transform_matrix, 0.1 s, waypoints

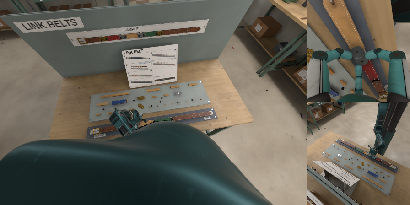R 285 227 30, -3 -3 -100, -89 46 1, 35, tips 0 -26 135, 23 13 136, -22 12 136. Base. Head 19 62. Camera 90 20 833, 44 15 -89, 33 -95 0
matrix: -0.456 -0.889 -0.027 0.285 -0.889 0.457 -0.028 0.227 0.037 0.012 -0.999 0.030; gripper: 0.035; thumb: 0.000 -0.026 0.135; index: 0.023 0.013 0.136; middle: -0.022 0.012 0.136
base: 0.000 0.000 0.000
head: 0.332 1.089

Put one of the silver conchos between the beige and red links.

matrix: -0.456 -0.889 -0.029 0.283 -0.889 0.457 -0.028 0.227 0.038 0.013 -0.999 0.028; gripper: 0.020; thumb: 0.000 -0.024 0.134; index: 0.020 0.010 0.134; middle: -0.020 0.011 0.134
base: 0.000 0.000 -0.001
head: 0.329 1.089
